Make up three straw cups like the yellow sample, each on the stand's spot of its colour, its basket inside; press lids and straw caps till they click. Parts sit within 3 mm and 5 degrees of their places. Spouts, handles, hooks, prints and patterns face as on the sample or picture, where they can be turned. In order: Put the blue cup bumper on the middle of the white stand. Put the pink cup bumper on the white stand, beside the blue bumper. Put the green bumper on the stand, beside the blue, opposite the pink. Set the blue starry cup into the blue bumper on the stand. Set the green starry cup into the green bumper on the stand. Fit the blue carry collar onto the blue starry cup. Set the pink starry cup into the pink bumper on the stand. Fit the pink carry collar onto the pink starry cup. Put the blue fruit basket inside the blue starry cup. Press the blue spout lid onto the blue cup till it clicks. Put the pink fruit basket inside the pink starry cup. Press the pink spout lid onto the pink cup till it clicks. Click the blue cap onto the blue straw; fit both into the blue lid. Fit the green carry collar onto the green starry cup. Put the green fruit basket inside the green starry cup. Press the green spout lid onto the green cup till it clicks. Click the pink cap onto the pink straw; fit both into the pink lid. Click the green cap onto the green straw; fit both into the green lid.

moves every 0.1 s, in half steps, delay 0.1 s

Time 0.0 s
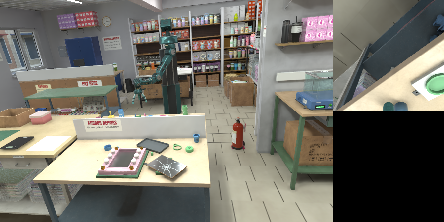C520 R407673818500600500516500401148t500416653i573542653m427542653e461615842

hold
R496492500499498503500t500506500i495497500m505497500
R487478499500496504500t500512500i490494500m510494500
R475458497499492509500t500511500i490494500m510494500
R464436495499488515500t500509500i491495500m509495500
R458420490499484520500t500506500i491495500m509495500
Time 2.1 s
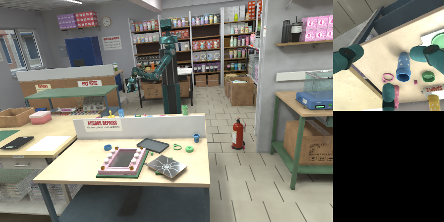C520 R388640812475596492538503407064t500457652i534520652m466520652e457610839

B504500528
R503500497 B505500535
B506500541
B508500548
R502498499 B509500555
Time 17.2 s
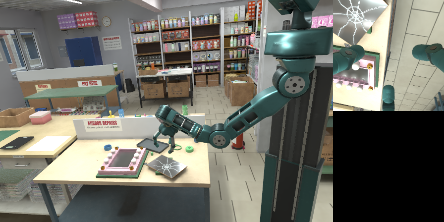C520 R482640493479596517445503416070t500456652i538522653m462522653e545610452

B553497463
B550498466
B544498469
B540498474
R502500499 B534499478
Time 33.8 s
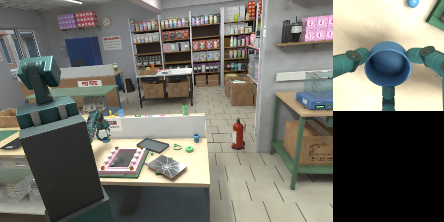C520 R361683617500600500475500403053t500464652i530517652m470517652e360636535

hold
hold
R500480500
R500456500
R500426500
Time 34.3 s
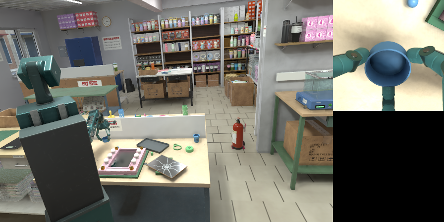C520 R361681617500600500475500403053t500464652i530517652m470517652e360636535

R499404498
R500384500
R499380498
R499382498500500500500
R499392498
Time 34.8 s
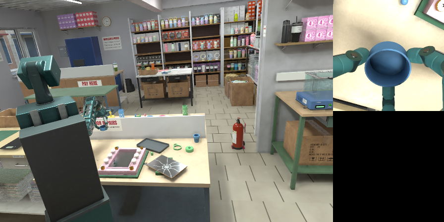C520 R361654617500600500475500403053t500464652i530517652m470517652e360626539

R500416500
R500444500
R500472500
hold
hold
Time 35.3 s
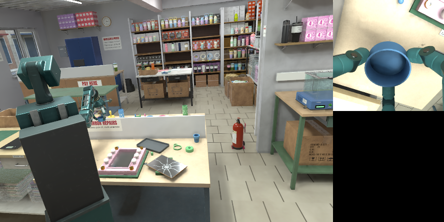C520 R361638617500600500475500403053t500464652i530517652m470517652e359614543

hold
B498500503
B492500511
B483500524
B473499536
R499494492 B464498547
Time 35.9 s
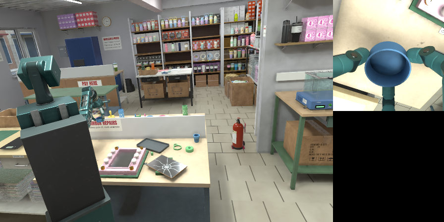C520 R357639614501600500478500402053t500464652i530517652m470517652e358614539

B456498557
B450497564
R502500499 B445497571
R500500500 B442496576
B440496579
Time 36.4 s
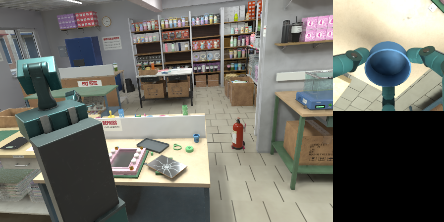C520 R335638588501600500500500400053t500464652i530517652m470517652e352614516

B439495581
R502498499 B440496578
B443496575
B448496568
B452497563
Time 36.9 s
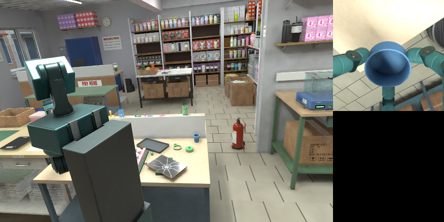C520 R316638547500600501528500404053t500464652i530517652m470517652e353614483

B459497552
R500502504 B467498543
B476499531
R500502504 B485499517
Rt500511497i487491495
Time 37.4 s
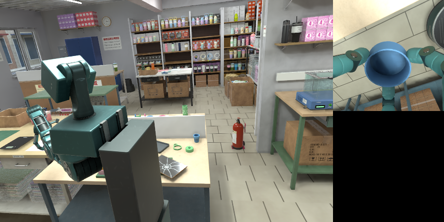C520 R311638519500600501545500411053t500464652i530517652m470517652e358614462

R498504505i487491495m513492496
Ri487491495m513492496
Ri487491495
Ri487491495
Ri487491495
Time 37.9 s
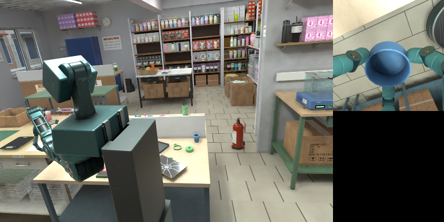C520 R311639518500600500546500411053t500464652i530517652m470517652e359614461

Ri487491495
Ri487491495
Ri487491495
Ri487491495
Ri487491495 B500500500
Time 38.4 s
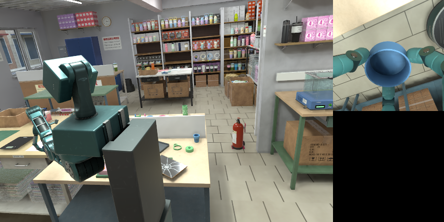C520 R311638518500600500546500411053t500464652i530517652m470517652e359614461

Ri487491495 B499500501
Ri487491495 B496500503
Ri487491495 B492500505
Ri487491495 B488500507
Ri487491495m513491495 B485500510
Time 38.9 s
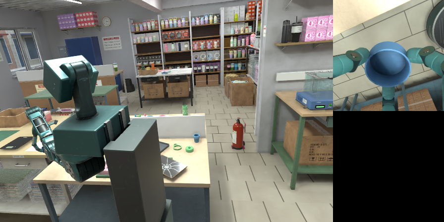C520 R310639516500600500547500412053t500464652i530517652m470517652e360614460

Ri487491495 B481500513
Ri487491495 B477500515
Ri487491496 B472500517
Ri487491496m513492496 B469500520
Ri487491495m513492496 B466499524
